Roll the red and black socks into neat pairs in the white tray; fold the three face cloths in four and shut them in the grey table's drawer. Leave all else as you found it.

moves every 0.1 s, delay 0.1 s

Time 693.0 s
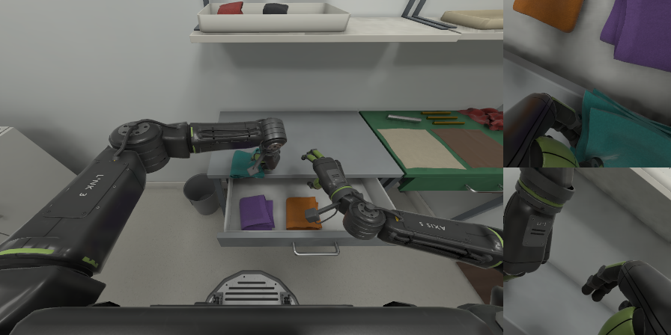C550 R548608337488576564486435575072t515503624i524590625m507590625r490540566l479539559e628574260 L505617358447561559430429510010t516465624i524440625m506441625r490459562l479460556e444559314 E500550

L500497498t499505500i500496500r500500502l500500502
L501497498t500505500i500496500m500496500r500500502
L504497498r500500502
L506497498500499500500t500504500i500496500m500496500r500500502l500500501
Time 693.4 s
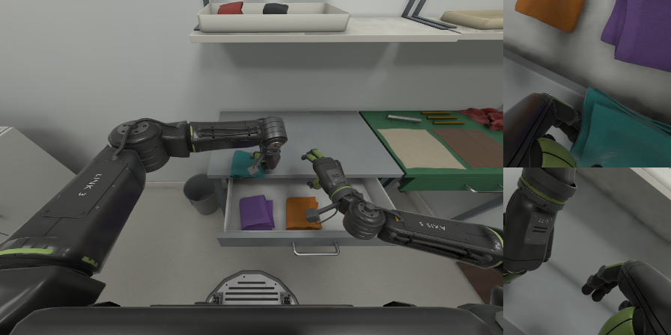C550 R548608337488576564486435575072t515503624i524590625m507590625r490540566l479539559e628574260 L506616357447561559430429510021t515471624i524435625m507435625r490459564l478460558e444559314 E500550

L508497498m500497500r500500502
L509497498500499499500t500504500i500496500m500496500
L509496498500498499500l501501501
L509496498500498499500t500504500i500496500m500497500
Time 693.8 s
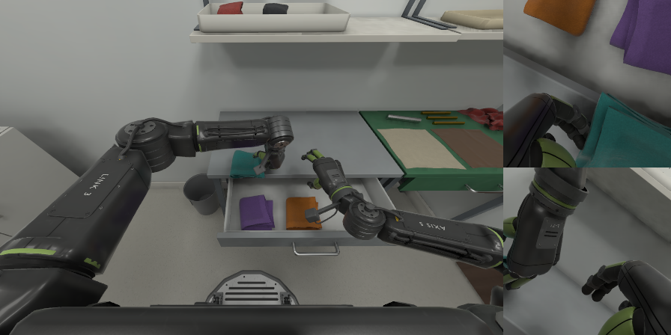C550 R548608337488576564486435575072t515503624i524590625m507590625r490540566l479539559e628574260 L510615357446562557429430509030t515476624i524431625m507430625r490459566l479461559e448559314 E500550

L509495497500498498500e509496500
L508494497500497496500t500504500i500497500m500497500
L505491497500496495500
L501489497499496494500i500498500m500497500
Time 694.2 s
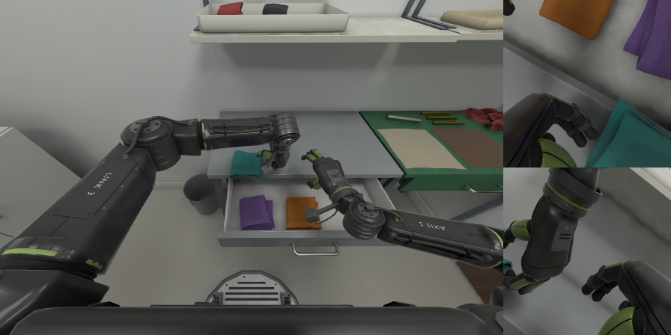C550 R548608337488576564486435575072t515503624i524590625m507590625r490540566l479539559e628574260 L513613356446564555426433506037t514479624i524427625m507428625r490459566l479461560e450558314 E500550

L499488497499497494500
L499488497499497494500t501501500
L499487497499497494500i500499500
L499487498499497494500t500501500m500499500
